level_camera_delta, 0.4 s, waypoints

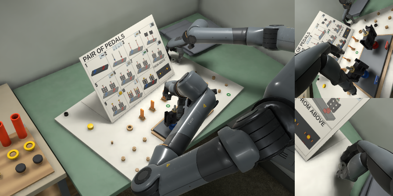R 134 1016 1296, 0 100 0, -91 0 41, 33, tips 17 22 124, 26 72 125, 6 72 124, -13 40 67. L 102 881 854, -15 99 -1, 24 2 -97, 96, tips 17 13 122, 29 -106 123, 6 -107 125, -13 -40 67. Base. Camera 1045, 0 71 71, 100 0 0

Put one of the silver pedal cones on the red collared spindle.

R500501500500500500490t500506500i500495500m500496500r500500500 L473515483500512498487t500488502i499511501m500512500r500500500 B500500500
